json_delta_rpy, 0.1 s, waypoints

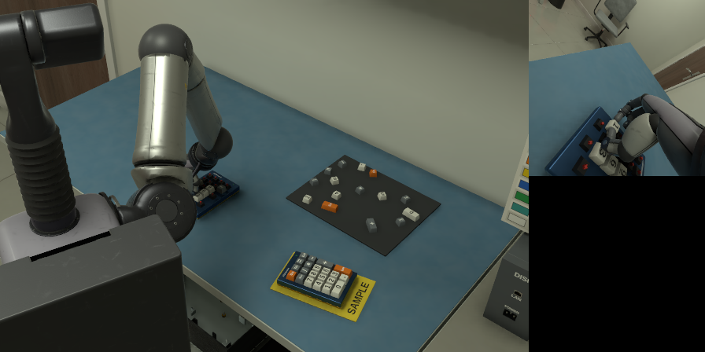R 413 -331 825, 0 0 -100, 94 33 0, 7, tips 15 24 90, 15 52 92, 6 36 58, -8 34 51. Base. Camera -682 65 1787, 68 -38 -62, -48 -88 1

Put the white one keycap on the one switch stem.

{"arm": {"position": {"x": 0.4, "y": -2.9, "z": 4.1}, "rotation": {"roll": 0.3, "pitch": 0.1, "yaw": -0.6}, "grip": 0.11, "thumb": {"thumb_x": 0.1, "thumb_y": -1.2, "thumb_z": 0.6}, "index": {"index_x": 0.0, "index_y": 1.2, "index_z": 0.0}, "middle": {"middle_x": 0.0, "middle_y": 0.0, "middle_z": -0.2}, "ring": {"ring_x": 0.0, "ring_y": 0.0, "ring_z": -0.2}}, "base": {"forward": 0.0, "left": -0.4, "turn_left": 0.0}}
